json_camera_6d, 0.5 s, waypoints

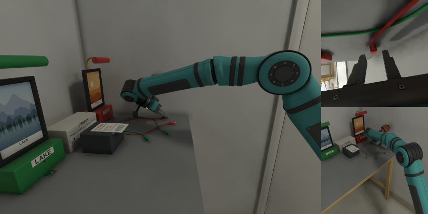R 15 37 862, 66 49 57, -53 -23 81, 32. Camera 308, -2 -96 -28
{"arm": {"position": [0.015, 0.037, 0.862], "rotation": [-0.528, 0.842, -0.112, -0.534, -0.227, 0.814], "gripper": 0.032}}

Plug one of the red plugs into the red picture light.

{"arm": {"position": [0.019, 0.047, 0.866], "rotation": [-0.528, 0.842, -0.112, -0.534, -0.227, 0.814], "gripper": 0.031}}
